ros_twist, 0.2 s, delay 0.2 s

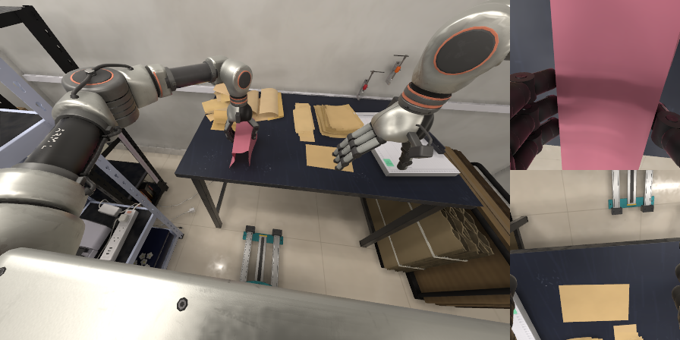R 426 -231 1010, 0 0 -100, 0 100 0, 126, tips 0 -75 145, 23 74 147, 0 74 147, -23 74 147. L 653 135 855, 0 0 -100, 7 -100 0, 67, tips 0 49 144, 23 -36 147, 0 -35 147, -23 -34 147. Camera 125 10 1318, 61 8 -79, 13 -99 0

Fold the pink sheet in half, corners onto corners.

right_twist: {linear: {x: 0.000, y: 0.000, z: 0.000}, angular: {x: 0.00, y: 0.00, z: 0.00}}
right_gripper: {position: 0.126}
right_thumb: {thumb_x: 0.000, thumb_y: 0.000, thumb_z: 0.000}
right_index: {index_x: 0.000, index_y: 0.000, index_z: 0.000}
right_middle: {middle_x: 0.000, middle_y: 0.000, middle_z: 0.000}
right_ring: {ring_x: 0.000, ring_y: 0.000, ring_z: 0.000}
left_twist: {linear: {x: 0.001, y: -0.004, z: 0.004}, angular: {x: 0.00, y: 0.00, z: 0.00}}
left_gripper: {position: 0.048}
left_thumb: {thumb_x: 0.000, thumb_y: 0.000, thumb_z: 0.000}
left_index: {index_x: 0.000, index_y: 0.009, index_z: 0.001}
left_middle: {middle_x: 0.000, middle_y: 0.011, middle_z: 0.001}
left_ring: {ring_x: 0.000, ring_y: 0.009, ring_z: 0.000}
